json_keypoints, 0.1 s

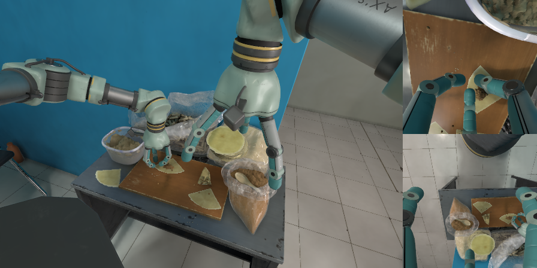R 449 52 383, 0 0 -100, 0 100 0, 142, tips 0 -82 147, 71 41 147, -71 41 147. L 493 419 53, -5 -1 -100, 31 95 -2, 16, tips 0 16 146, 14 -8 147, -14 -8 146. Camera 212 -116 616, 55 60 -58, 77 -64 7
{"right": {"points": [449.6, 52.2, 502.6, 449.3, -29.0, 382.7, 449.2, 133.1, 382.5], "thumb": [0.0, -81.8, 146.7], "index": [70.7, 40.8, 146.7], "middle": [-70.7, 40.8, 146.7]}, "left": {"points": [499.1, 420.0, 172.8, 498.9, 436.1, 52.5, 487.8, 401.6, 53.4], "thumb": [0.0, 16.1, 146.3], "index": [13.9, -8.2, 146.6], "middle": [-13.9, -8.2, 146.4]}}

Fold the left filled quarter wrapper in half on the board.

{"right": {"points": [449.3, 52.2, 502.7, 449.2, -28.9, 382.7, 449.1, 133.2, 382.6]}, "left": {"points": [499.0, 420.1, 172.8, 498.8, 436.1, 52.5, 487.7, 401.7, 53.4], "thumb": [0.0, 16.0, 146.2], "index": [13.5, -7.5, 146.7], "middle": [-14.0, -7.9, 146.8]}}
